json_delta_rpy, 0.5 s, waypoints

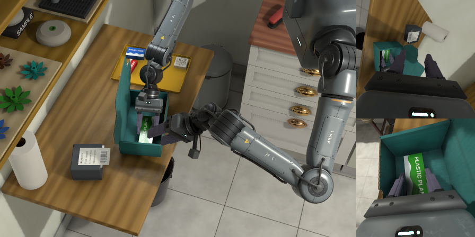R 569 24 24, 18 71 -68, 97 -25 0, 50. L 551 230 273, 72 -25 -64, 67 0 75, 51. Base. Camera 652 1197 1620, -10 -60 -79, -99 15 1

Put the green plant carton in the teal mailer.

{"right": {"position": {"x": -0.5, "y": -0.9, "z": -1.0}, "rotation": {"roll": -0.1, "pitch": 0.0, "yaw": -0.1}, "grip": 0.65}, "left": {"position": {"x": 0.0, "y": -0.1, "z": -0.1}}, "base": {"forward": 0.0, "left": -0.2, "turn_left": 0.0}}
